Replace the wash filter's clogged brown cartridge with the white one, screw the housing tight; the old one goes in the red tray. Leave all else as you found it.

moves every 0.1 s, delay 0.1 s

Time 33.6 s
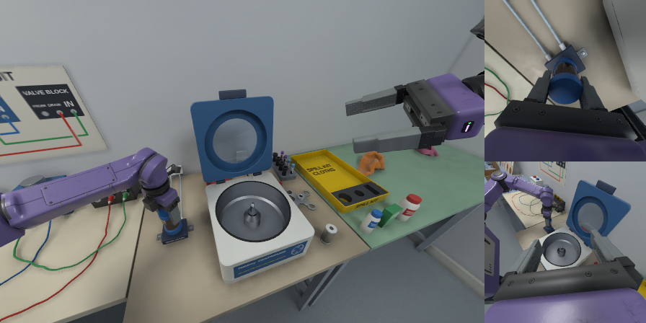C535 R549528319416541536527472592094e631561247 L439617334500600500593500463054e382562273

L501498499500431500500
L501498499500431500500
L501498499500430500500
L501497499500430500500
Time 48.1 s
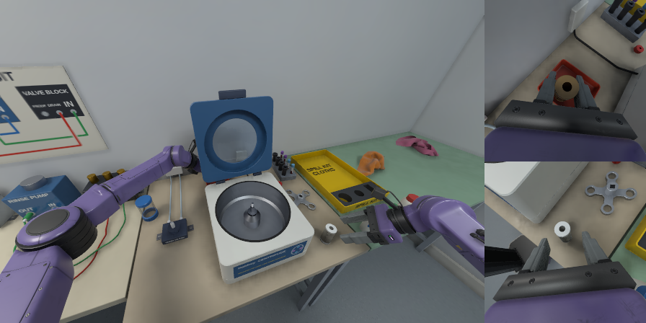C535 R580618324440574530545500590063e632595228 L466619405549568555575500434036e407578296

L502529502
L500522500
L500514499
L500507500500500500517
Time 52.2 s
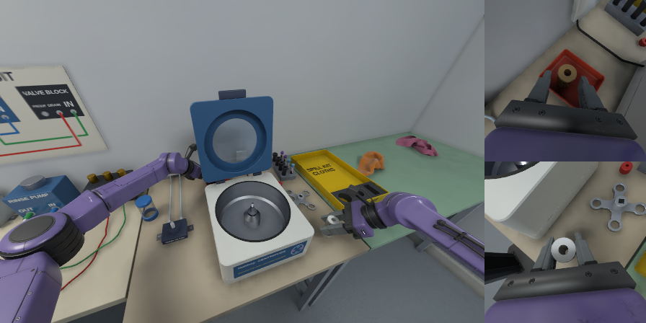C535 R567618330440575530543499590037e633588237 L460621400548567556576500435053e402579293

R470439518504492498500 L444478463496481500500
R465440518504491498500 L440481463496478500500
R458445516504491499500 L439483463495477500500e462488456
R450452512503491500500 L439483463495476500500
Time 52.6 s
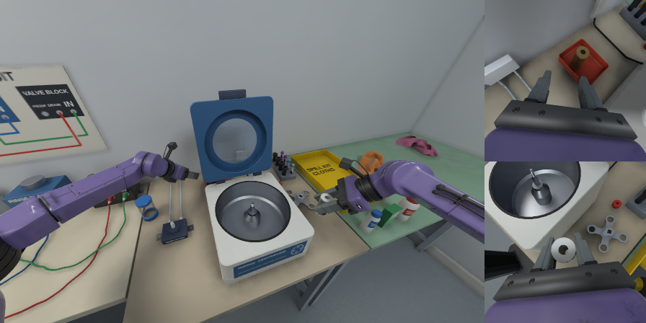C535 R557599336440575527535494594037e633574248 L442613388536569563588498452053e386571280

R442464508502492501500 L438484463495476500500
R435475503501493501500 L439484464495476500500
R431486499499493502500 L441484465495477500500
R429493496499494502500 L446486468496479500500
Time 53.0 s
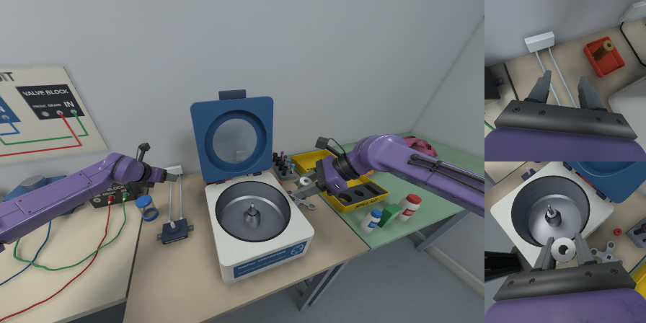C535 R538587338437575523526492596037e627558260 L423608376518573566597496477053e376569266

R429498495498494503500 L457488474496483500500
R428500494498494503500 L468492481497487500500
R428500493497494503500e455464529 L481495488
R428501494497494503500e449462526
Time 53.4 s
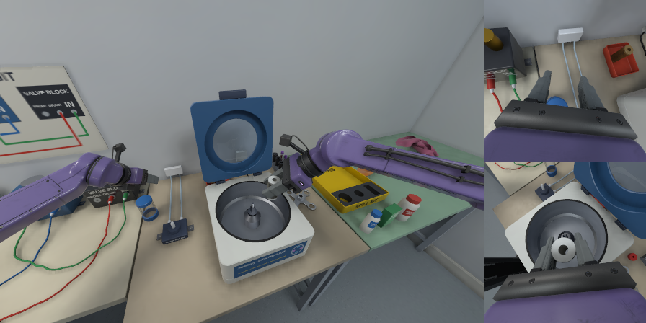C535 R515586337434574516519495598037e616547271 L409604367506575566600495496053e371569256

R429500494498494503500
R429500495498495503500
R429502494498495503500
R429504495498494503500
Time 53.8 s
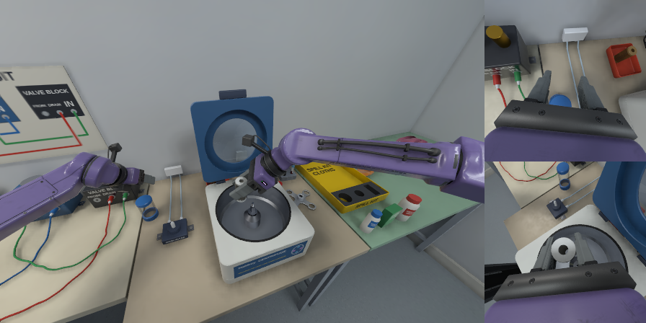C535 R491586335432572509512499599037e599536280 L408604366505575566600495498053e370569254

R429509495498494502500e446502529
R430514497499494501500e445508529
R433522498499495500500
R436528500500495500500
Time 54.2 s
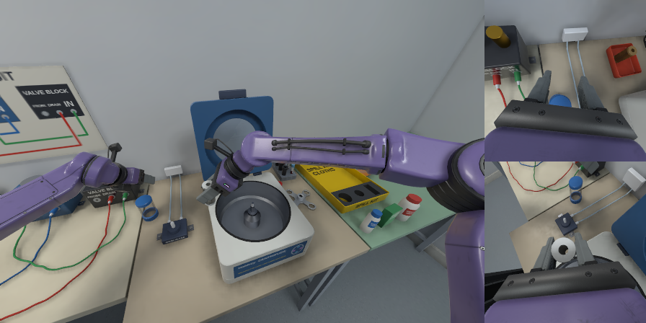C535 R468589333430572503505501600037e581535290 L408603366505575566600495498053e370569254

R439535501500495499500
R442540502501495499500
R447541503501495498500
R453539503502496498500e451531512
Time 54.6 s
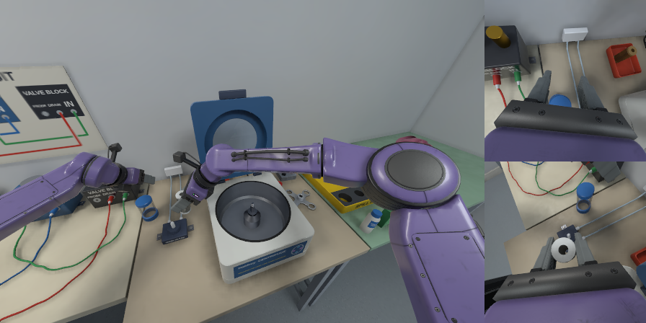C535 R448600333431573498499502600037e561540297 L408604366505575566600495498053e370569254

R463531503502497498500e461528508
R474523503501498499500e472522505
R486514503
R494507502
